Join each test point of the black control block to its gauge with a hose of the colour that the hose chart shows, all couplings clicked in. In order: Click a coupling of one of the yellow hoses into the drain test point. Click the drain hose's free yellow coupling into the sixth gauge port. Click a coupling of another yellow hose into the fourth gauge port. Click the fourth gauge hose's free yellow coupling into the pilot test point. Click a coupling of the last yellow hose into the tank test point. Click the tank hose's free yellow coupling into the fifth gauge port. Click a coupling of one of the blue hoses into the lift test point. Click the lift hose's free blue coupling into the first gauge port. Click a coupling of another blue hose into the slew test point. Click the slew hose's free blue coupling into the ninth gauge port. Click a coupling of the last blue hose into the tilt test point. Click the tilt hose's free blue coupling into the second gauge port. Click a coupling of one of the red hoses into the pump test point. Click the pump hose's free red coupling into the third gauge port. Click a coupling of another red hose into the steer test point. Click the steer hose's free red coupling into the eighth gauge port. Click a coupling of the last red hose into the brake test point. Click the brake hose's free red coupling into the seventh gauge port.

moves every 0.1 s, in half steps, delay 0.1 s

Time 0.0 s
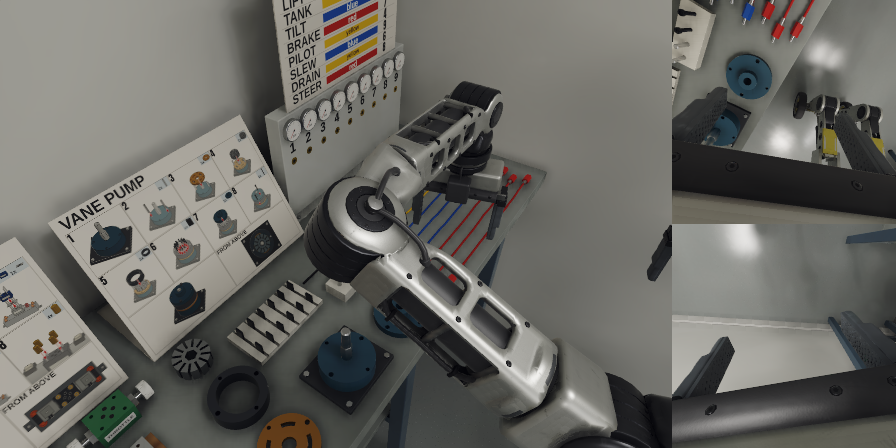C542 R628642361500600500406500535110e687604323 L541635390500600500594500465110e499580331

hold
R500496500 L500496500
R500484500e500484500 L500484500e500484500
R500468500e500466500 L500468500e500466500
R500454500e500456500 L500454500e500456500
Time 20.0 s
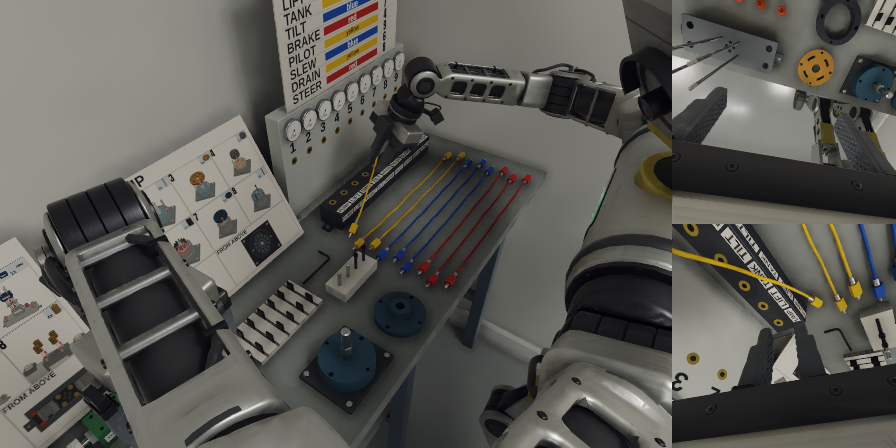C542 R511650456461592502551524418022e604611457 L455611306500600500557500582110e501556251

R459548454503450503500
R479560473503448506500
R490566487503450506500
R496570496503464506500
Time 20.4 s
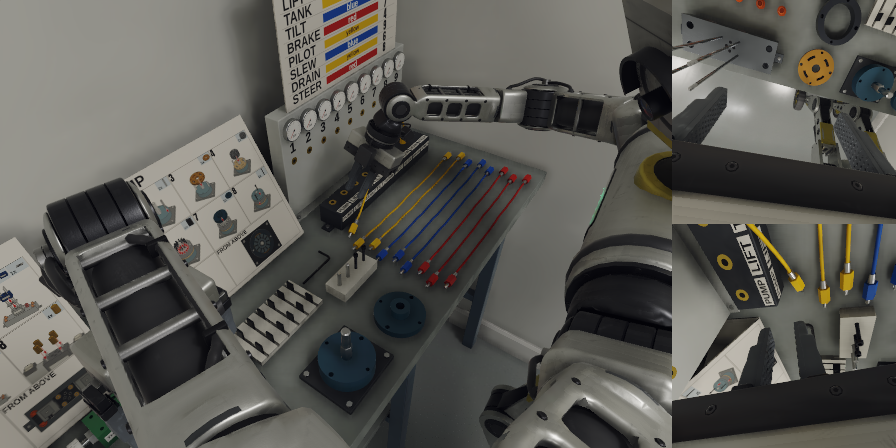C542 R501660445462592491577526442022e594616454 L455611306500600500557500582110e501556251

R499566499501480504500
R501540501500492503500
R501512501
R501500501500500500500
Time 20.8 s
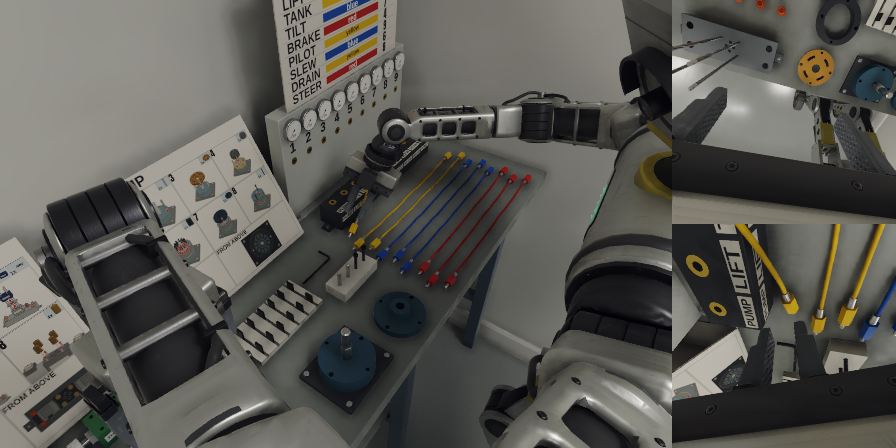C542 R501673444461591485586529457022e594621451 L455611306500600500557500582110e501556251

hold
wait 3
R499500499
hold
R497500500
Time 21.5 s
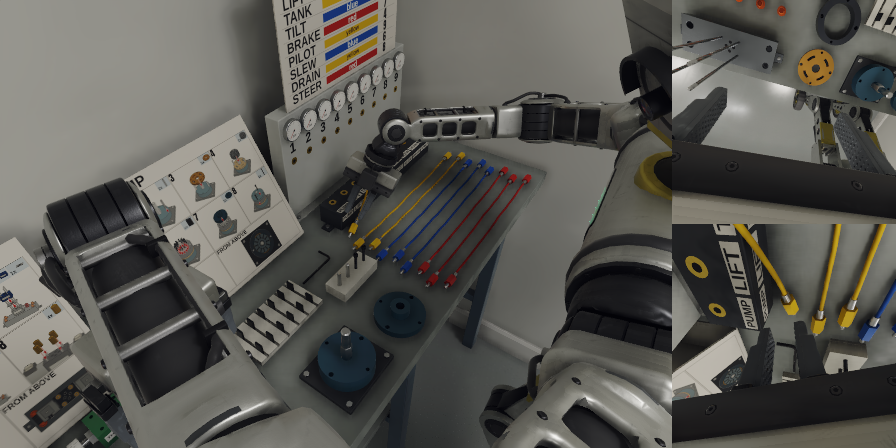C542 R501673444461591485586529458022e594621451 L455611306500600500557500582110e501556251

hold
R500500500
hold
R501512501499504501500e504498501
R503534503497512503500
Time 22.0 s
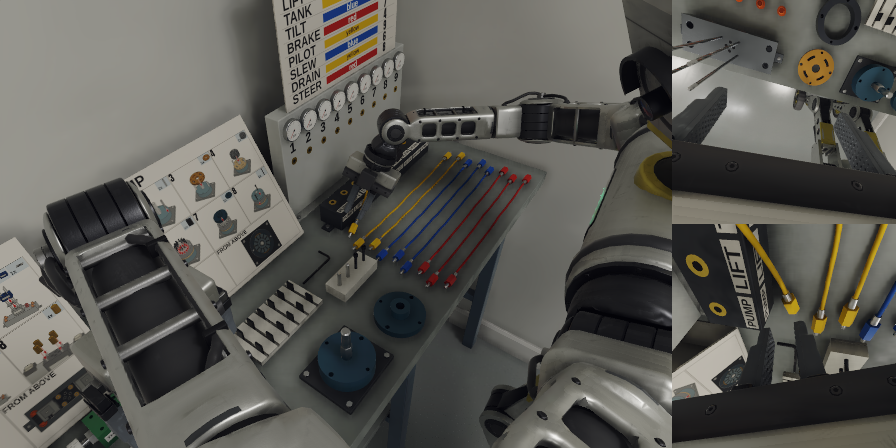C542 R501673444461591485586529458022e594621451 L455611306500600500557500582110e501556251

R503544503496514501500
R501538501496508501500
R499528499499504501500
R500522500
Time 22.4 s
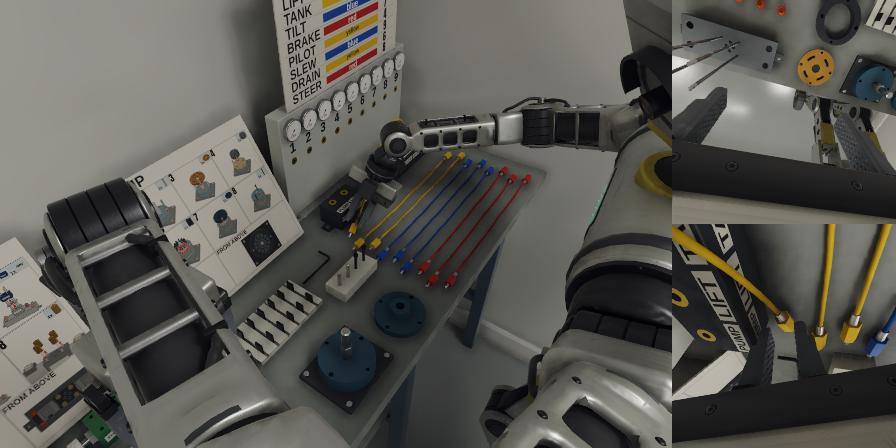C542 R501681445459590485582529450022e595624450 L455611306500600500557500582110e501556251

R500516500
R500508500
R500502500
hold
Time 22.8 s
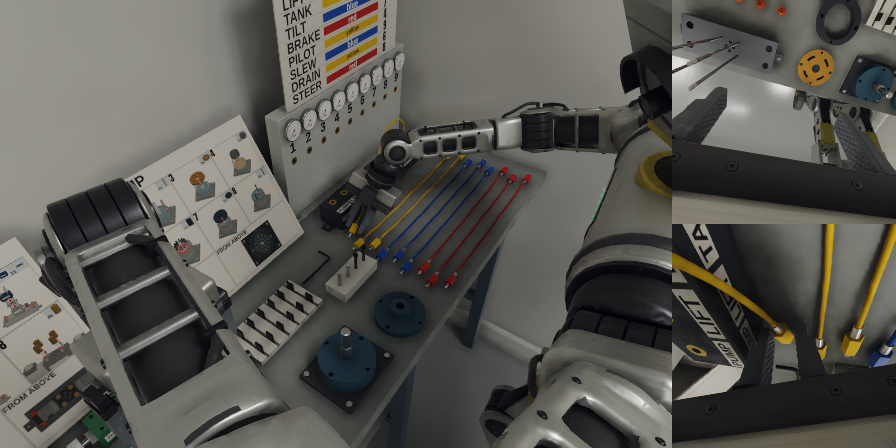C542 R501684445459590486581529450022e595625449 L455611306500600500557500582110e501556251

hold
R500500500500500500478
hold
hold
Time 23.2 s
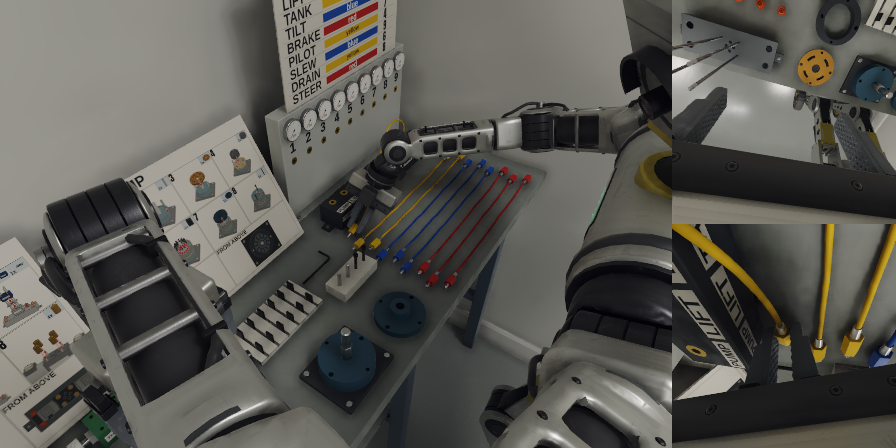C542 R501684445459590486581529450014e595625449 L455611306500600500557500582110e501556251

hold
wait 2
R501468504500504497500
R504436507499512493500
R511412517497528486500
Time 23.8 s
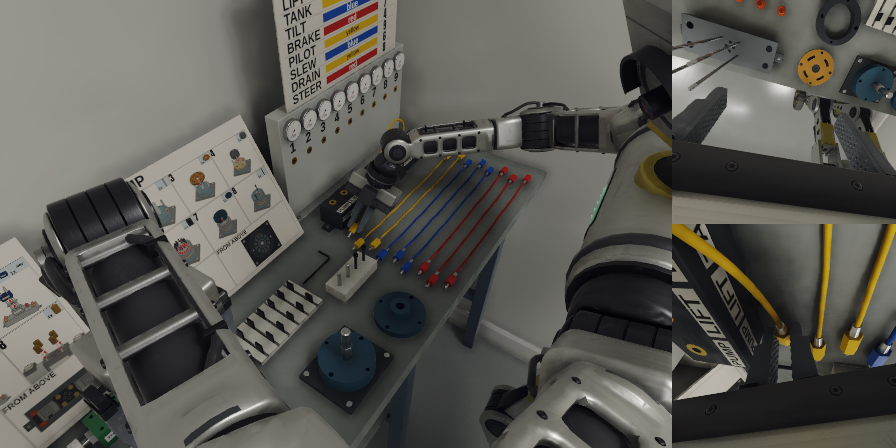C542 R501682445459590486581529449013e595624450 L455611306500600500557500582110e501556251

R520402525496542479500
R524396535497550475500
R530400544498552476500
R536406558498552479500
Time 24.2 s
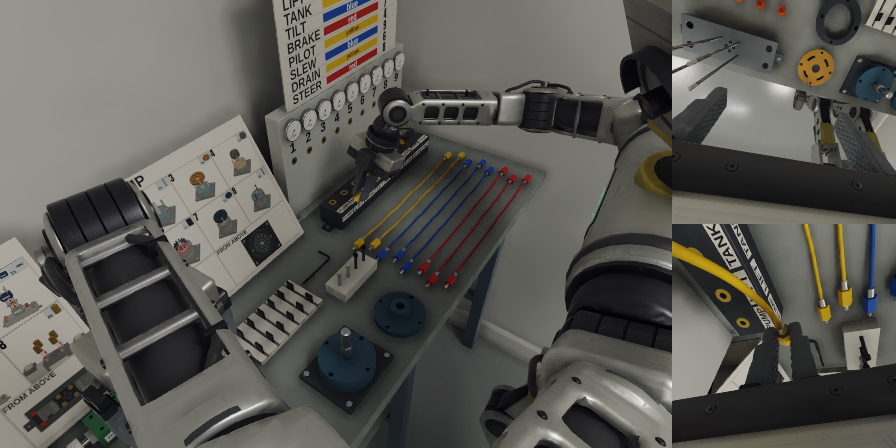C542 R505661450469595494566517427013e594615454 L455611306500600500557500582110e501556251

R543416573497552480500
R548430585497550486500e511456514
R550444592500550494500e527462515
R550452592503552506500e541474515
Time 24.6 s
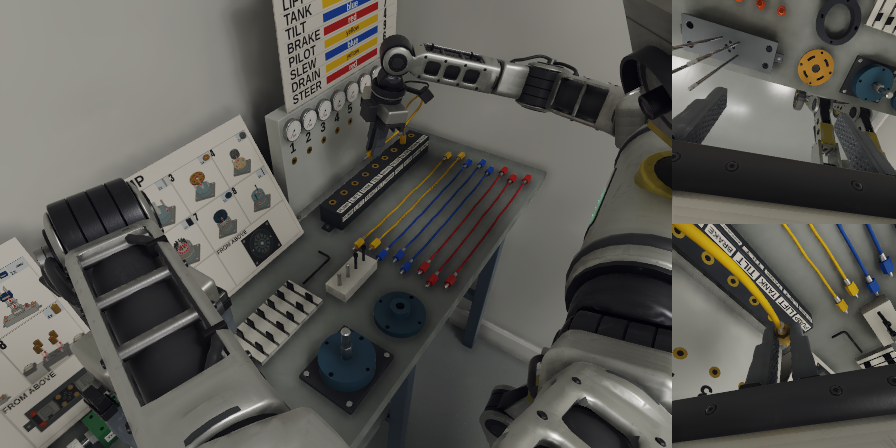C542 R514643466482598502535508407013e594605457 L455611306500600500557500582110e501556251

R546458585503554514500e551482514
R541462575504554521500e557492511
R536466566504552524500e558500507
R529476562503550528500e554500505
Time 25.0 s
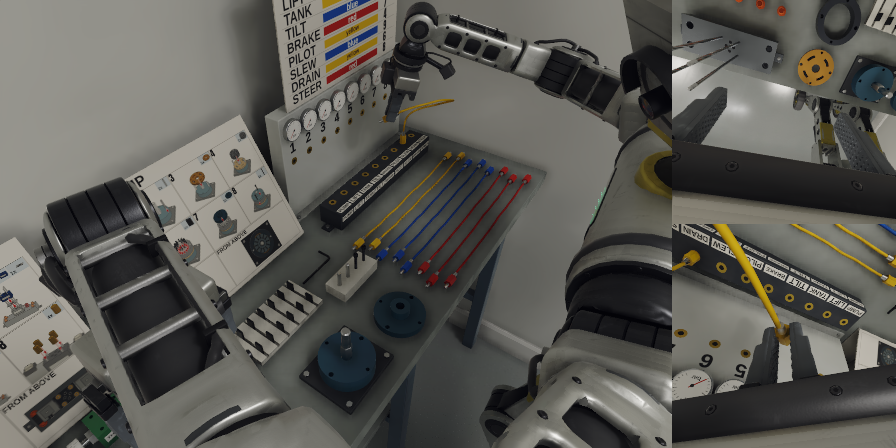C542 R524633484476596512495511401013e604601460 L455611306500600500557500582110e501556251

R520488562503548531500
R502516564503546534500
R480544562503542534500
R461570557504534530500
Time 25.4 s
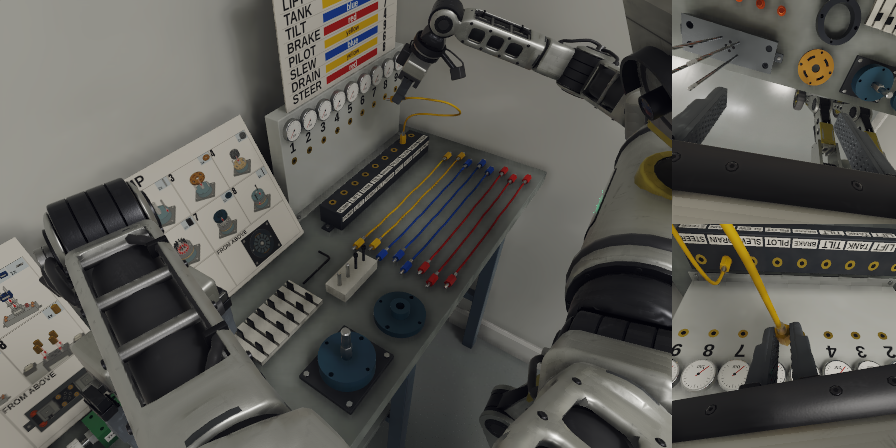C542 R528631498462589526457507410013e614602460 L455611306500600500557500582110e501556251

R451580547506524525500
R453566536504512516500
R463542526501504507500
R479520513
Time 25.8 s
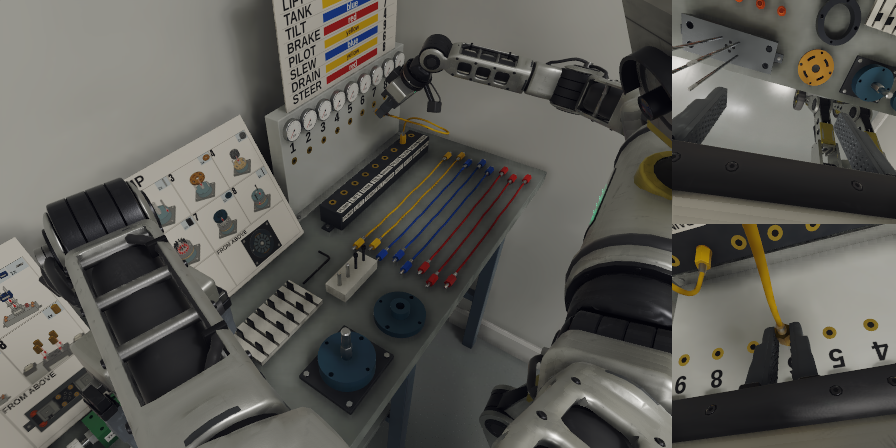C542 R519646509452580536440500420013e611610458 L455611306500600500557500582110e501556251

R492506503
hold
hold
R494502503503500503500
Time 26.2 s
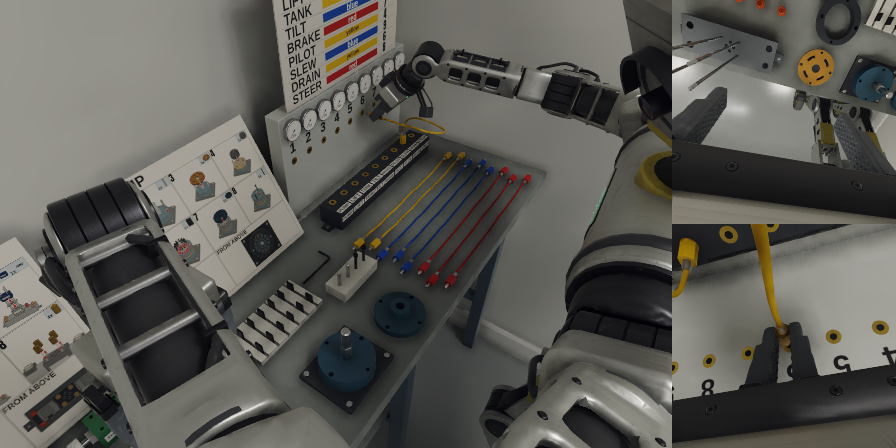C542 R517648510452580537439500420013e607611458 L455611306500600500557500582110e501556251

R489502509506502506500
R487500510
R486498509501500501500
R486498509
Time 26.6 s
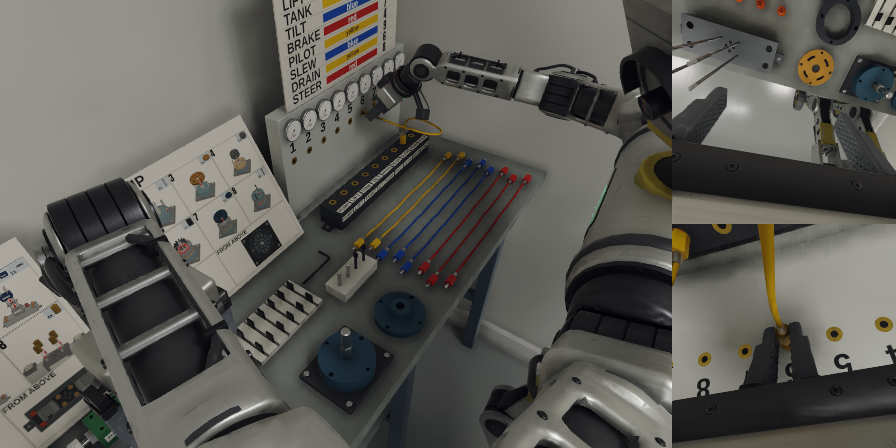C542 R514648512450577539439500421013e606612458 L455611306500600500557500582110e501556251

R484498510501500504500
R480496511
R479494513503498506500
R473492516504498507500
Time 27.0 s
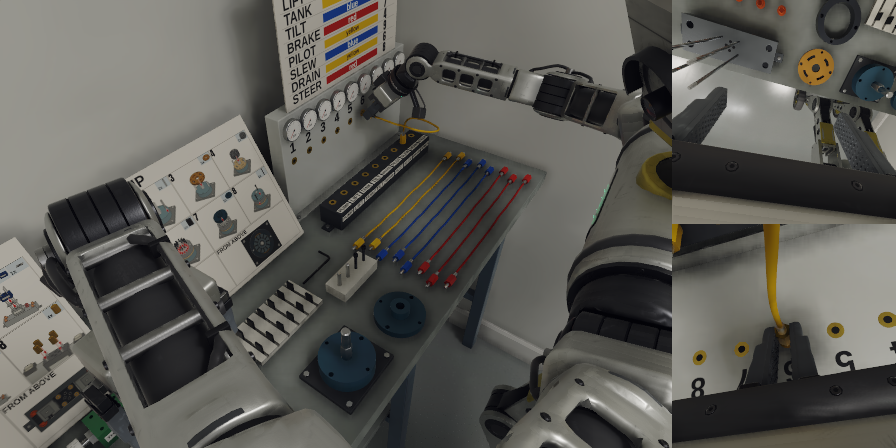C542 R513648513450578539439500421013e603611457 L456610306500600500557500582110e501556251

R470492516
R475492514
R476492513
R484494510504500504500
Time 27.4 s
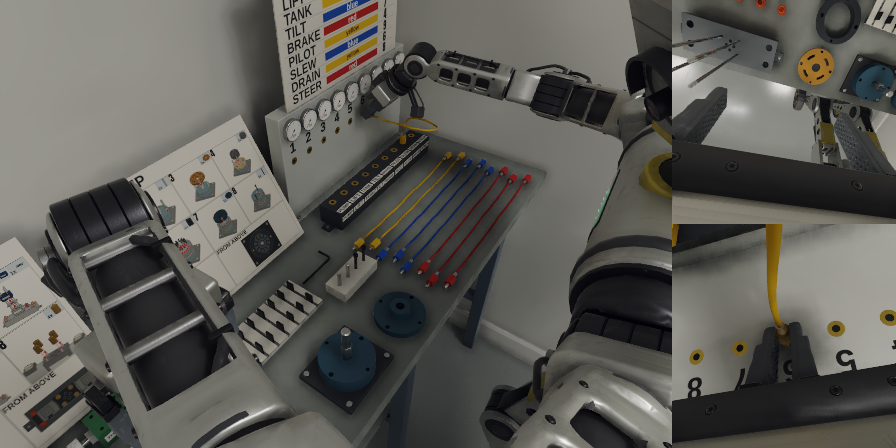C542 R512648514450577538439500421013e601611457 L456610306500600500557500582110e501556251

R493498504503500503500
R499500501501500501500
R501502499500500500500
R501502499
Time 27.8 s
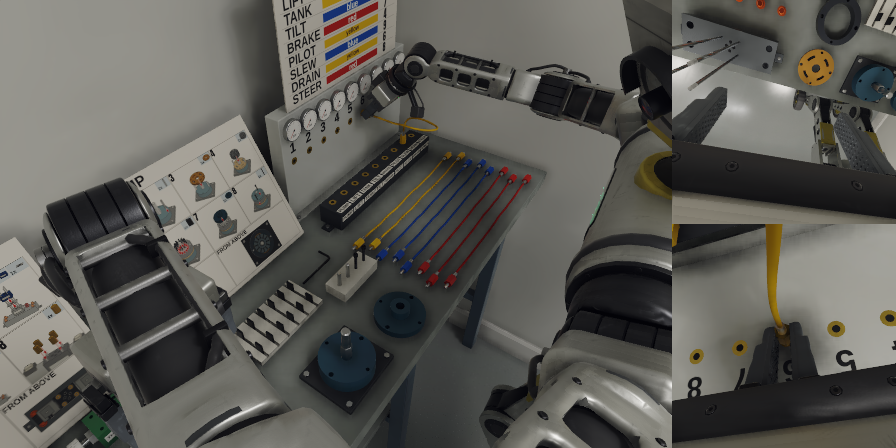C542 R512648514450577539439500421013e602611457 L455611306500600500557500582110e501556251

hold
R503502497
hold
L500500500
R503500497499500499510
R503498497499500499509
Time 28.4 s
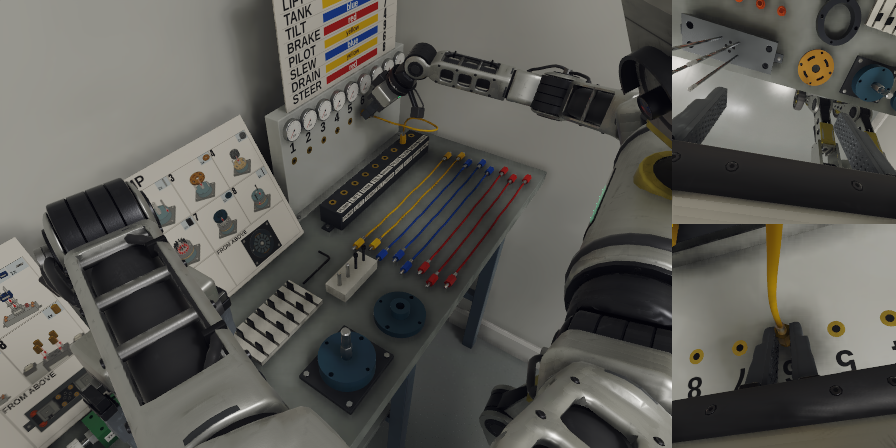C542 R512648514450577539439500421013e602612457 L455611306500600500557500582110e501556251

R506490494500500500500
R516472487
R528456477501496499500
R542434463500484492500e548466514
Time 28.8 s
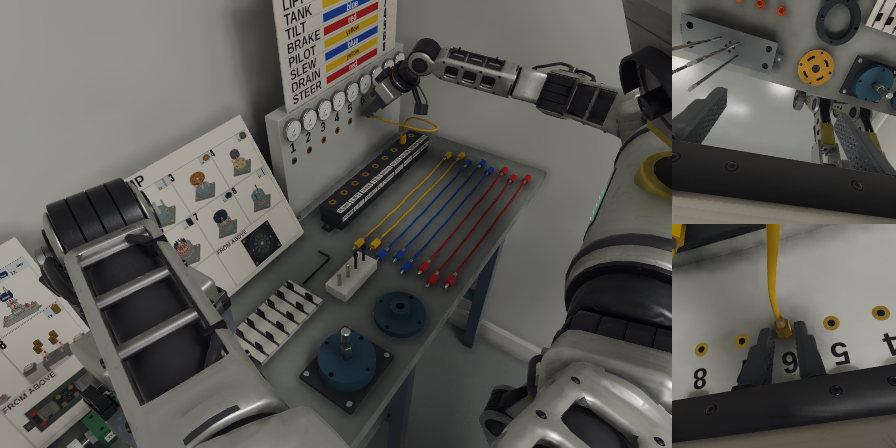C542 R514644512450577539439500421022e605611458 L455611306500600500557500582110e501556251

R549420447497470486500
R536426426494458483500
R514446407494452483500
R487472391496452484500
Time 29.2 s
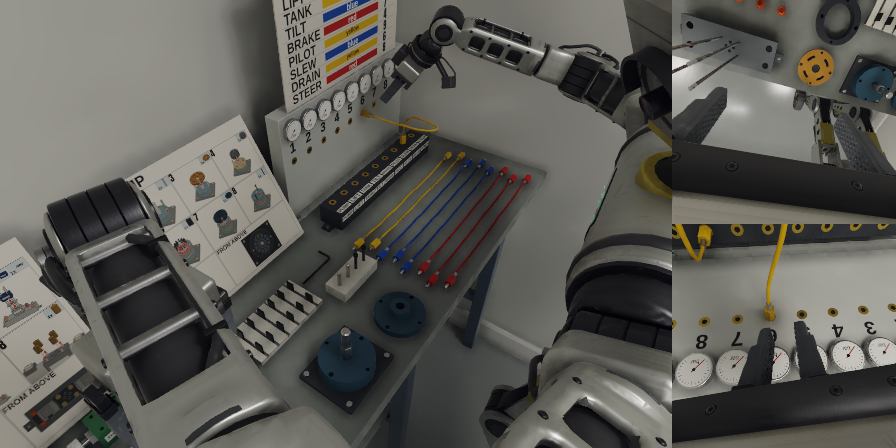C542 R523629498450583525460504408022e615604460 L455611306500600500557500582110e501556251

R470490383496454487500
R461500380494454489500
R460504381494456492500
R460504381493456496500
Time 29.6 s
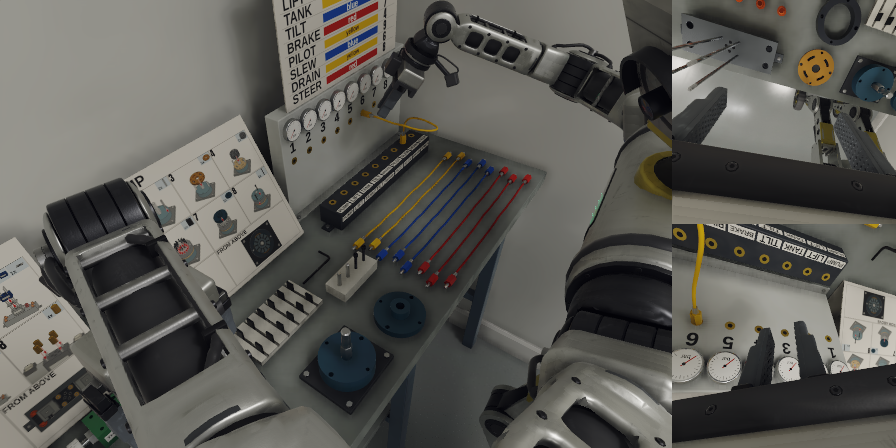C542 R516627473452588506494503400022e611603460 L455611306500600500557500582110e501556251

R461504383494456497500e460504495
R464510386494454500500
R464522391494454503500
R470548408492452506500
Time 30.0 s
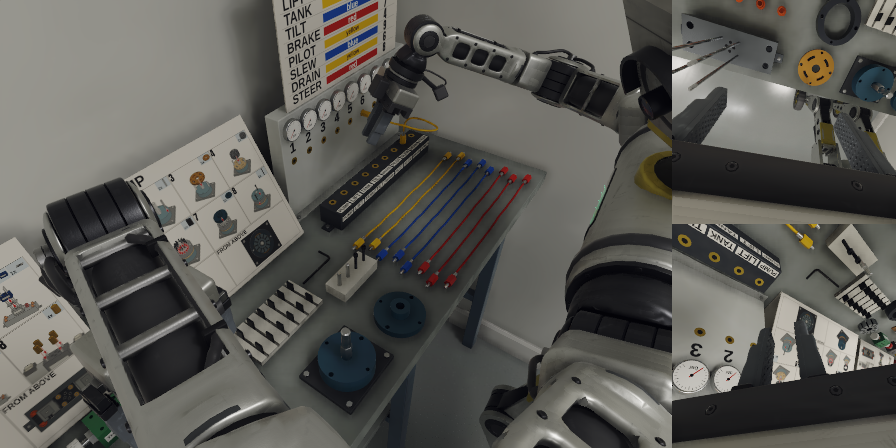C542 R508629448455588486528499404022e602605459 L455611306500600500557500582110e501556251

R476574431492450509500
R484598456492450511500
R491614475490452513500
R499620490492458514500
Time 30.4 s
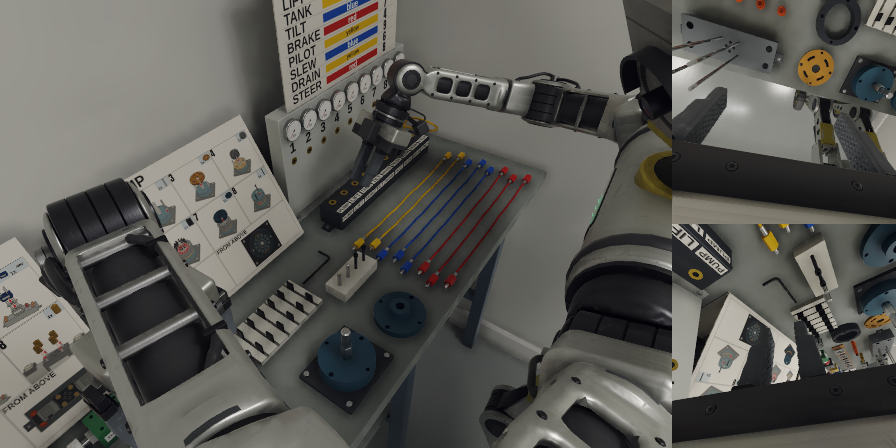C542 R504647434459584464561497421022e597614455 L455611306500600500557500582110e501556251

R500618497493462516500
R500602500496474513500
R501580501499486507500
R501544501
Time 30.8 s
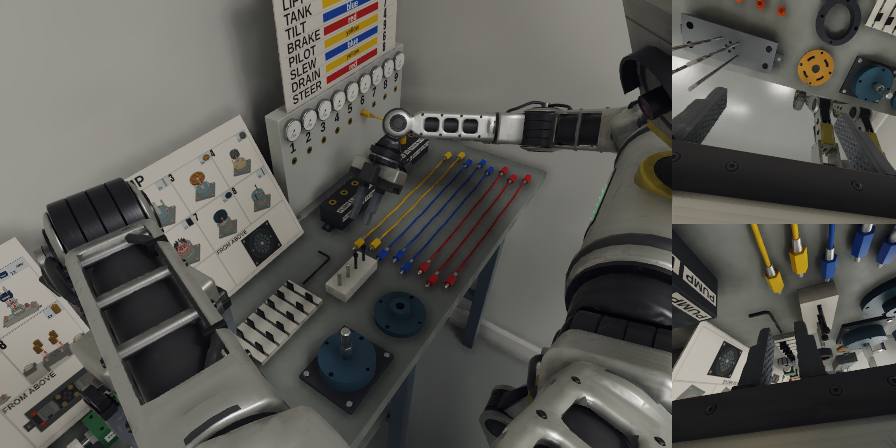C542 R503670433461578451578500438022e596626450 L455611306500600500557500582110e501556251

hold
hold
hold
R499522501
R500542503499500501500
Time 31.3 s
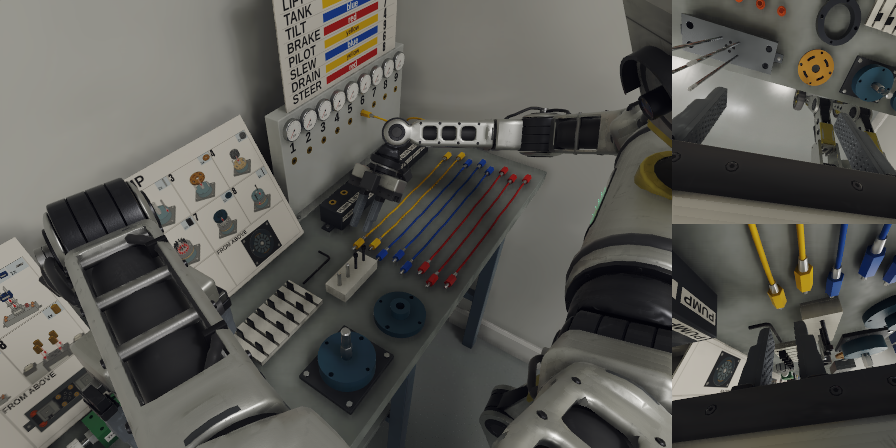C542 R504674434461578450579500439022e596628448 L455611306500600500557500582110e501556251

R501544501
R500532500e496504496
R500524500
R499518501
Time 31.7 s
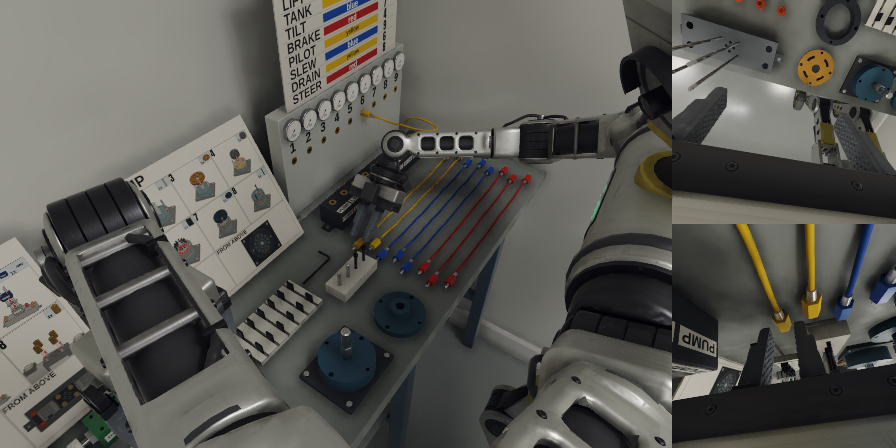C542 R504682434461577450579500439022e595630446 L455611306500600500557500582110e501556251

R500512500
hold
hold
R500500500500500500478
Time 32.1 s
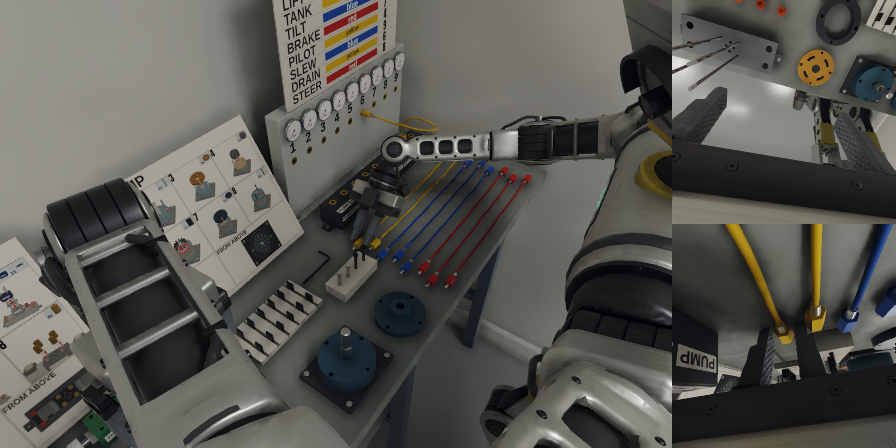C542 R504685434461577450579500439022e594631446 L455611306500600500557500582110e501556251

hold
hold
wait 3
R503470503500504497500
R507438510501510496500
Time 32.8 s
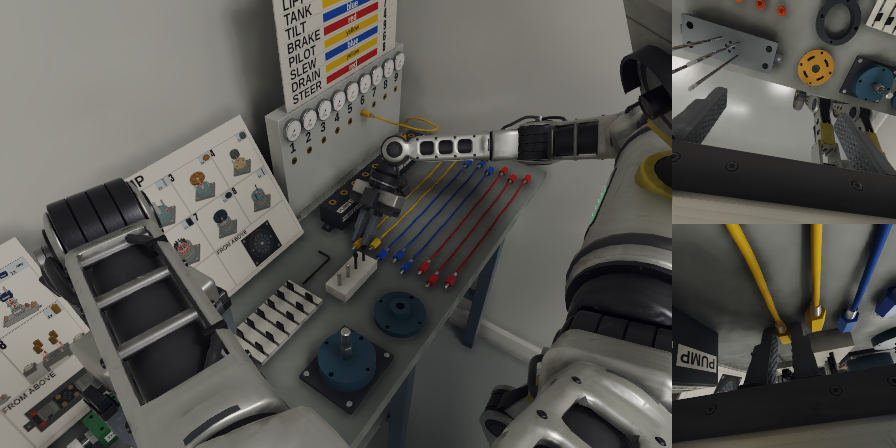C542 R504685434461577450579500439015e594631446 L455611306500600500557500582110e501556251

R518412527504524490500
R530402541508538483500
R531398545508546480500
R528406545506550480500
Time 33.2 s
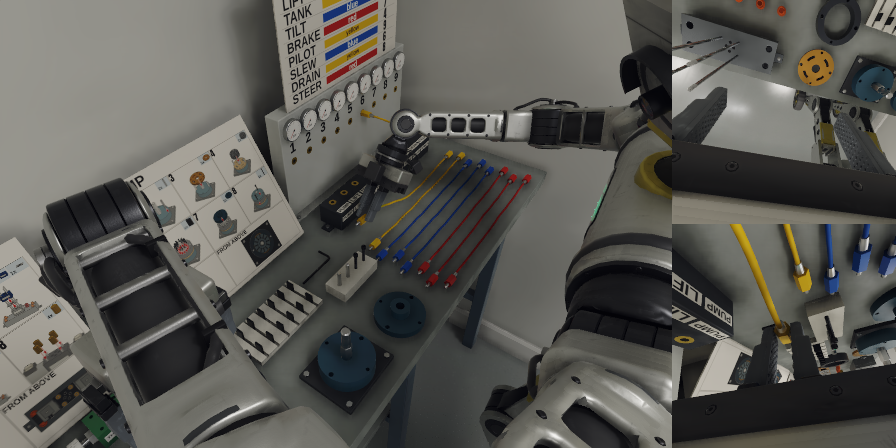C542 R507668439459582460567497426015e601623452 L455611306500600500557500582110e501556251

R523418545506552480500
R520430545506552480500
R514444542507550479500
R509454542508550480500
